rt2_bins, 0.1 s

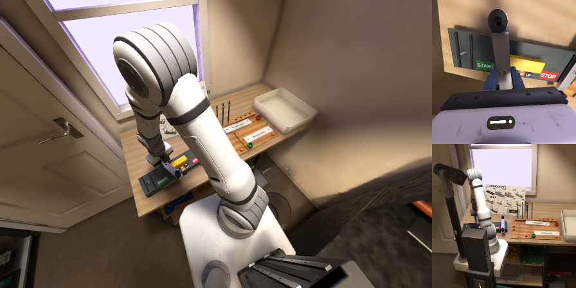R 412 220 127, 1 1 -100, 48 -88 0, 29. Base. Head -23 54. Camera -9 122 776, 54 -23 -81, -39 -92 0

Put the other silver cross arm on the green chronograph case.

0 124 145 128 127 127 118 254 128 128 128 128 128
